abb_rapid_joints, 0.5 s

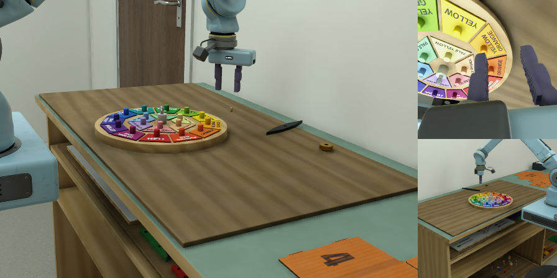R joints -4 44 11 91 -25 53 -35, 620 103 881, 2 -1 -100, 65 -76 1, 34. Torso joints 495. Base. Camera 3 -894 1126, 48 82 -31, 87 -50 4
MoveAbsJ [-3.8,44.1,10.6,90.9,-25.0,52.6,-35.1], vmax, fine, tool0;
g_MoveTo 34.5;
Set_torso [494.9];
Set_base [0.0,0.0,0.0];

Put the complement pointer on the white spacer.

MoveAbsJ [-3.5,58.7,5.6,59.2,-26.1,71.4,-34.3], vmax, fine, tool0;
Set_base [0.0,0.2,0.0];
